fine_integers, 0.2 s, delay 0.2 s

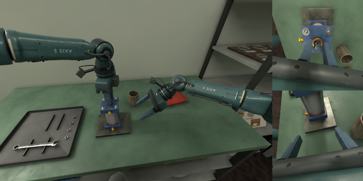R 492 -84 94, -1 77 -64, 100 0 -1, 85. L 497 51 169, -1 1 -100, 98 -22 -1, 26. Base. Camera 115 -11 501, 79 -10 -61, -13 -99 0
49186,-8403,9358,-16978,-16960,-7839,8531,49686,5147,16947,-24389,-19562,24,2637,0,0,0

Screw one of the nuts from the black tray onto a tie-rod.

49185,-8398,9368,-16976,-16960,-7838,8531,49795,5628,19594,-24386,-19552,27,2636,-1,-3,-1
